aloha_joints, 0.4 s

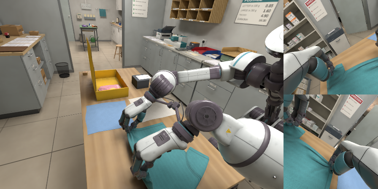R joints 104 34 -59 94 37 -79 50, 926 -116 51, 16 0 -99, 99 0 16, 0, tips 19 61 148, 26 70 154, 5 69 153. L joints 111 30 -61 87 41 -79 48, 959 104 101, 15 0 -99, -99 -1 -15, 0, tips 22 -54 151, 31 -69 155, 6 -64 152. Torso joints 286. Base. Camera 1089 315 525, -37 -77 -52, -92 39 7
[1.939, 0.526, -1.067, 1.511, 0.707, -1.383, 0.838, 0.00, 0.022, -0.054, 0.151, 0.031, -0.069, 0.155, 0.006, -0.064, 0.152, 1.823, 0.587, -1.030, 1.635, 0.648, -1.374, 0.867, 0.00, 0.019, 0.061, 0.148, 0.026, 0.070, 0.154, 0.005, 0.069, 0.153, 0.286, 0.000, 0.000, 0.000]

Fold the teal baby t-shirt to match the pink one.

[1.912, 0.578, -1.056, 1.651, 0.661, -1.409, 0.903, 0.00, 0.026, -0.084, 0.136, 0.029, -0.043, 0.143, 0.007, -0.057, 0.148, 1.810, 0.616, -1.041, 1.699, 0.599, -1.356, 0.911, 0.00, 0.026, 0.083, 0.137, 0.029, 0.047, 0.144, 0.007, 0.059, 0.148, 0.287, 0.000, 0.000, 0.000]
